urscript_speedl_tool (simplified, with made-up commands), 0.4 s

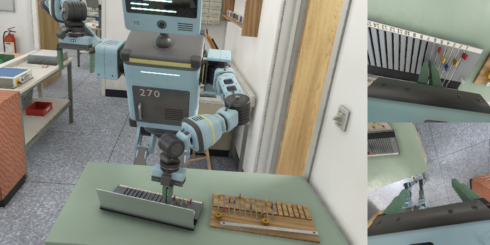R -387 307 1322, 0 100 0, -99 0 10, 110. L -4 692 1061, -1 100 -1, 97 0 -25, 5. Base. Camera 1477, 3 35 94, 100 -8 0

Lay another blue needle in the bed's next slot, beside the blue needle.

right: speedl(in_tool([0.000, 0.000, 0.000, 0.00, 0.00, 0.00]), a=5)
right: rq_move(0)
left: speedl(in_tool([0.015, 0.050, -0.116, 0.00, -0.01, -0.44]), a=5)
left: rq_move(238)
set_base([0.000, 0.000, 0.000])
